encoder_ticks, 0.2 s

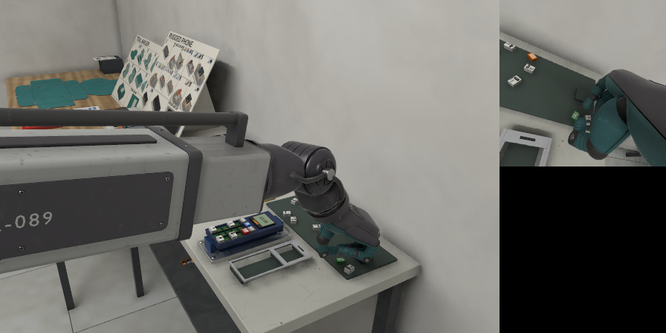R joints 6 78 83 -9 -44 33, 705 -67 26, 3 17 -99, 86 -51 -6, 3, tips 18 32 104, 18 64 105, 6 36 87, -9 31 78, -18 32 70. Torso joints 698. Base. Camera 176 -379 479, 63 64 -43, 72 -70 1
2117,2932,83,1942,1544,2419,3,18,32,104,18,64,105,6,36,87,-9,31,78,-18,32,70,698,0,0,2048

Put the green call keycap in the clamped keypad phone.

2110,2921,85,1895,1550,2495,2,18,33,104,18,64,105,6,36,86,-9,31,77,-18,33,70,698,0,0,2048
